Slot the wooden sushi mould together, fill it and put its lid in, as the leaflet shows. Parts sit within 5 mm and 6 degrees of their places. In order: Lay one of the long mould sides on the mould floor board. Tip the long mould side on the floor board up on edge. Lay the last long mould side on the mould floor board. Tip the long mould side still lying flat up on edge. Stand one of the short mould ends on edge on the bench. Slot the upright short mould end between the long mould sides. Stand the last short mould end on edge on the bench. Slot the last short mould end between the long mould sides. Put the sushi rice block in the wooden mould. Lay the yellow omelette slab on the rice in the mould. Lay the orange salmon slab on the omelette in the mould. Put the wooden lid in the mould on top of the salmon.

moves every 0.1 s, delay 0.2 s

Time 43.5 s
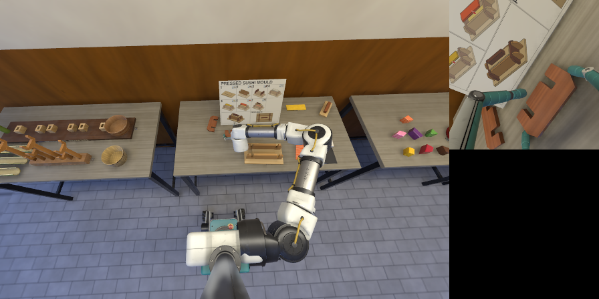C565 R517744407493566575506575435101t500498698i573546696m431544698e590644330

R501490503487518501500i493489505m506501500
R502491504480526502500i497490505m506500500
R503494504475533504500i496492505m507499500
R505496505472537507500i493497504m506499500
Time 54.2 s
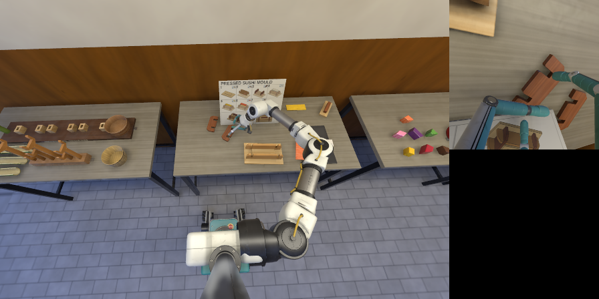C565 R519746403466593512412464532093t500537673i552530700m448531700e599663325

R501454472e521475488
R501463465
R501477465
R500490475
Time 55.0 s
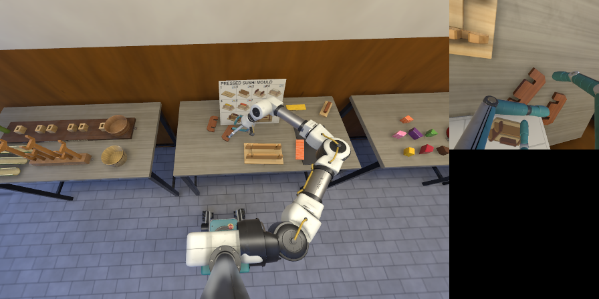C565 R520731390466593512412464532093t500537673i552530700m448531700e608653319

B501500501
B507503510
B519508527
R497500501500500499500 B531513545
B540517557
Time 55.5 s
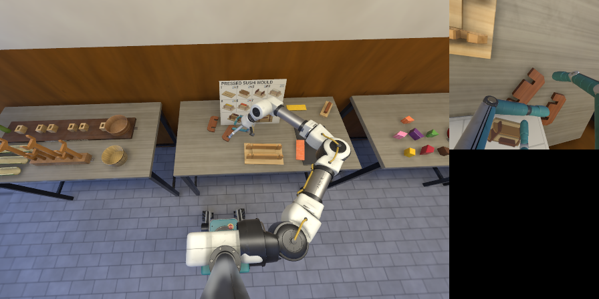C564 R519730391465593512412463532093t500537673i552530700m448531700e604653324

B542519561
B540517557
B532513546
B520508529
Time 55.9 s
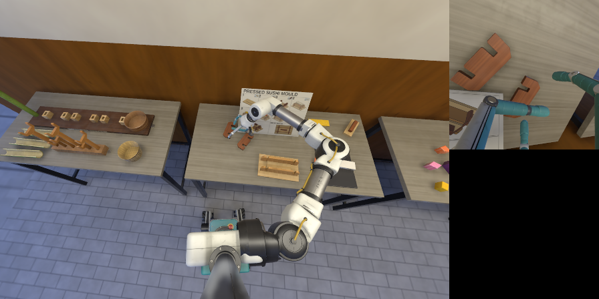C565 R518731390466593512412464532093t500537673i552530700m448531700e603653323

hold
hold
hold
hold
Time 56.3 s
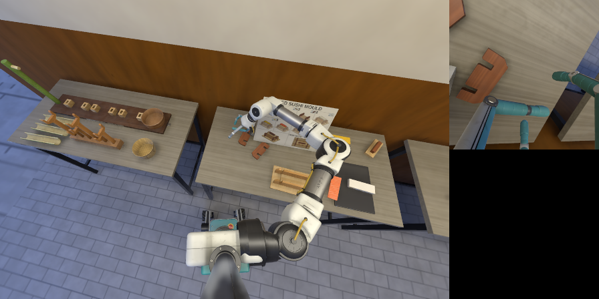C565 R521731390467594512412465532093t500537673i552530700m448531700e610653318

hold
hold
R497498498
hold
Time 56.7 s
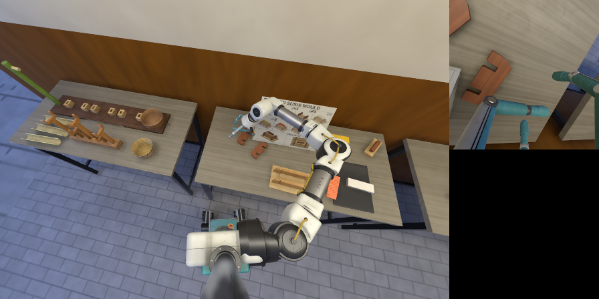C565 R520731390466593512412464532093t500537673i552530700m448531700e607653319

hold
hold
R499486499
R500473499500498500500
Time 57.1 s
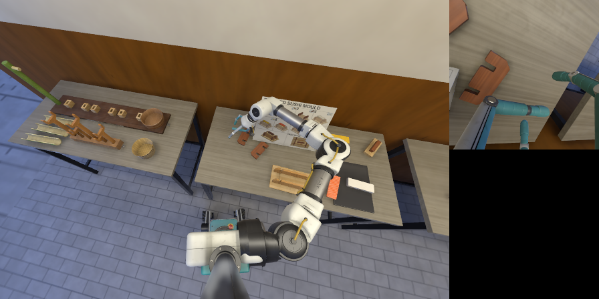C565 R520731390466593512412464532093t500537673i552530700m448531700e607653320

R503459498500490501500
R508454496501480501500
R513464495500468502500
R516479495500459503500
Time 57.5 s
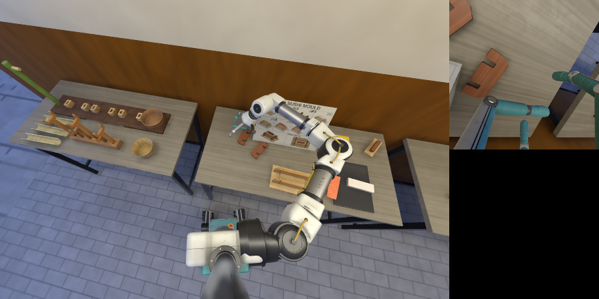C565 R521721390465593509410464524093t500537673i552530700m448531700e608650319

R517491495500453503500
R517497495500451504500
R517499494499450504500
R517499494499450503500
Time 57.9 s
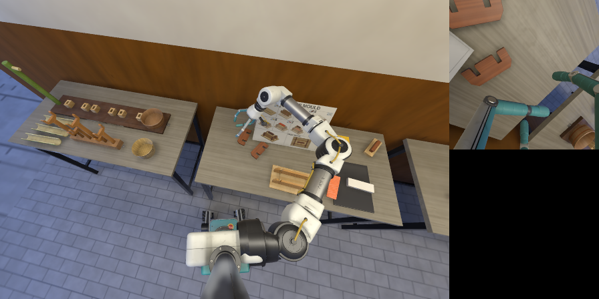C565 R526716387462592491410461481093t500537673i552530700m448531700e606652321

R516499494498450503500
R515499494498450503500
R515499493498450502500
R515499493498450502500
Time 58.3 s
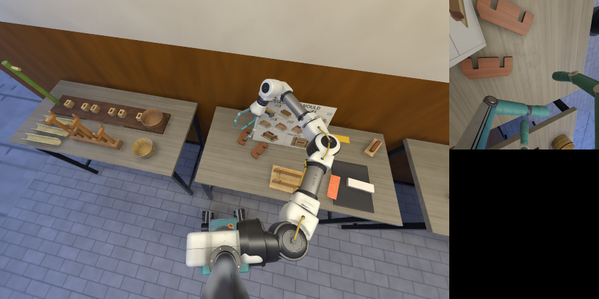C565 R532716385469590470435457438093t500537673i552530700m448531700e596653327

R514498493497450501500
R514498492497450501500e461490517
R513499491497450500500e465482513
R513498491497450500500e470478510
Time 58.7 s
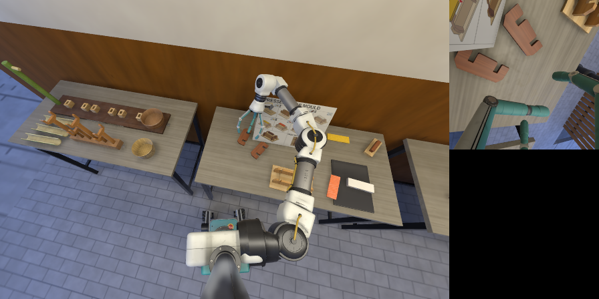C565 R538716382488588455477453414093t500537673i552530700m448531700e584652332

R513498490497450499500e475472506
R514499490497450499500e483473502
R514500489497450498500
R514505488497452498500
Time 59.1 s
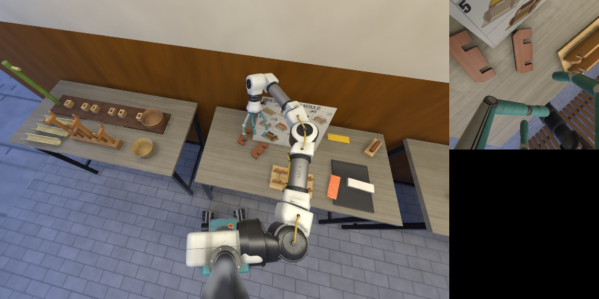C565 R545716379514587453525451417093t500537673i552530700m448531700e577643334

R511527490497461498500
R508552492498472499500
R504571495499484499500
R501576497
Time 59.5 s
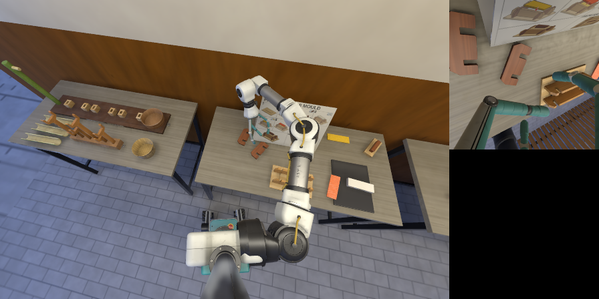C565 R551722377536585461558447438093t500537673i552530700m448531700e577641334

R499565498
R499549499
R499529499
R500514499
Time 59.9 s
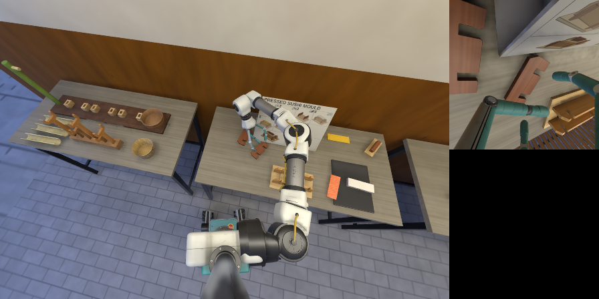C565 R551744376539585463562447442093t500537673i552530700m448531700e574652335

hold
hold
hold
hold
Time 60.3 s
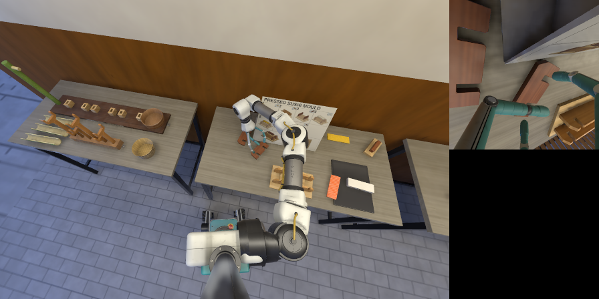C565 R551748376539585464562447442093t500537673i552530700m448531700e574655336

Rt500515485i512507500m488507500
Ri510506500m489506500
Rt500512486i510506500m489506500
Rt500504493i507504500m492504500
Ri507504500m493504500
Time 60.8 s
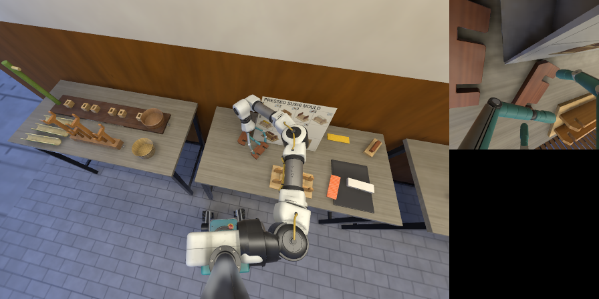C565 R551748376539585464562447442117t500551659i562536700m438536700e574655336

Ri506503500m493504500
Ri506503501m493504500
Ri506503500m493504500
Ri506504500m493504499
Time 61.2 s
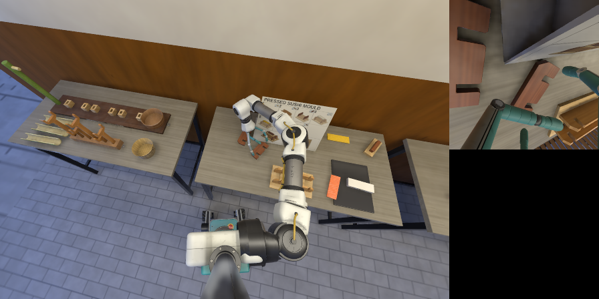C565 R551748376538585464562447442131t500553654i570540700m429541700e574655336

Ri506504499
hold
hold
hold
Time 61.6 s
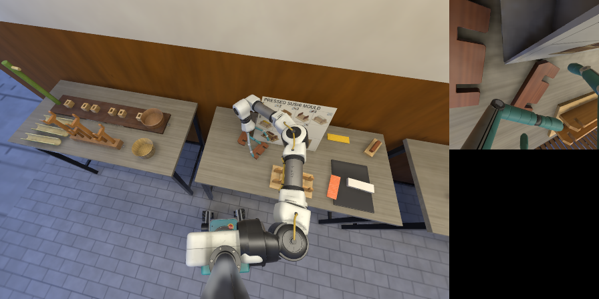C565 R551748376539585464562447442145t500553654i579546699m421546699e574655336

R499509499
R499520500
R499528500
R499527500
R500518499
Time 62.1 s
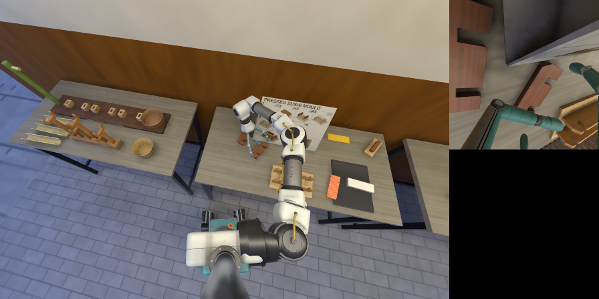C565 R551753377539585464562447442145t500553654i579546699m421546699e573658336

hold
R499503499i501500500
Ri502499500
Ri503498500
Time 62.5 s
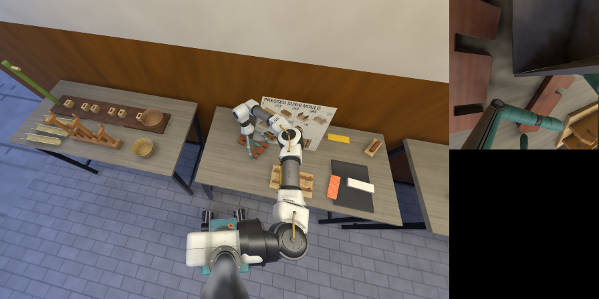C565 R552758377539585464561447442145t500553654i578547699m421546699e572661336

Ri504496500
Ri496494500m506497500
Ri497494500
Rm506497500
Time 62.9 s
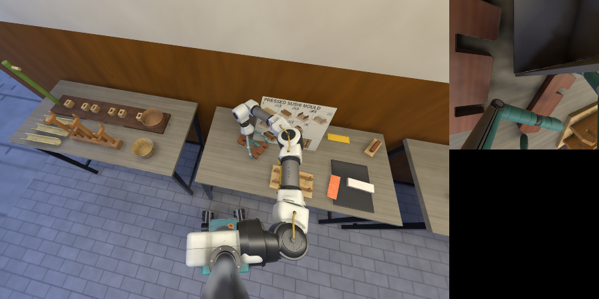C565 R551758377539585464561447441144t500553654i579546700m422545699e571661336

Rm504497500
Ri500498500
Rm502498500
Rm503498501
Ri499498500m504497501
Ri499497500m505497501
Ri499496500m505496501
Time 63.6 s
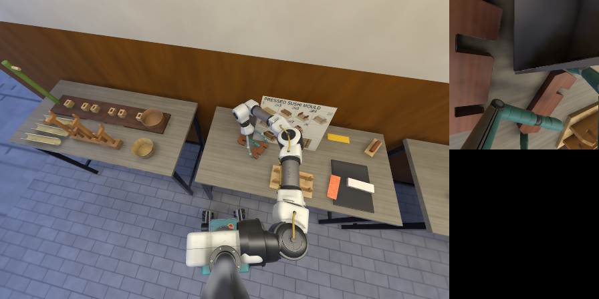C565 R551758377539585464562447442135t500553654i576541699m429541699e572661336

hold
Ri499496500
Ri498496499
Ri498495499m502497500
R500498499501499501500m501498500
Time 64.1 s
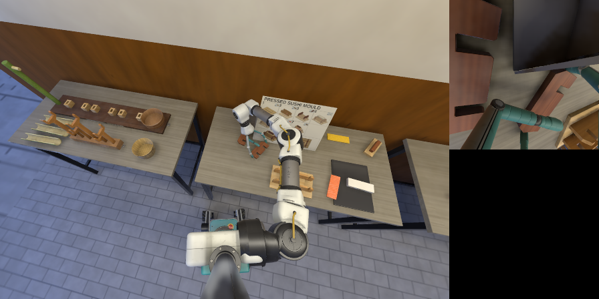C565 R551758377539585463561447442132t500553654i575538699m431540700e571661336

R500491498505499505500m500498500
R501483496510499510500
R502474492518500519500m499502500e573468475
R504469488525500526500i499498500m499504500e594467459
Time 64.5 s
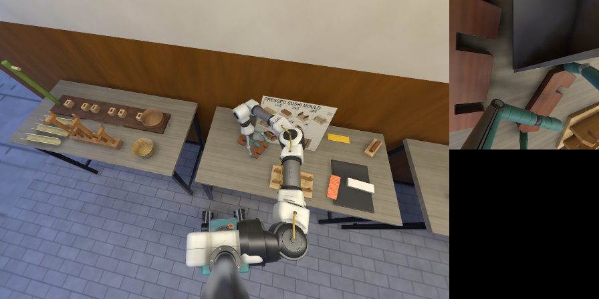C565 R552757376535588467564452440130t500553654i574534698m431538699e577658335

R504468486529500532500m499503500e606475442
R502476488522500525500m500501500e580488450
R499485492513500516500m500499500e545497469
hold
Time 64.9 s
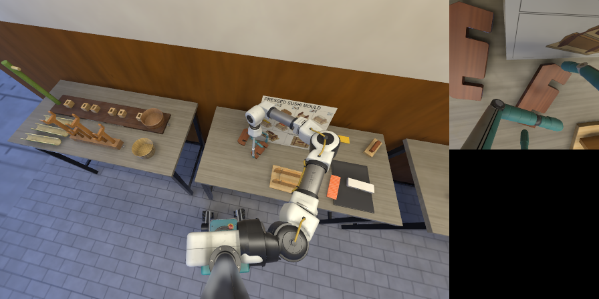C565 R551748376508599494573490432131t500553654i574533698m430542699e606648321

hold
hold
hold
hold
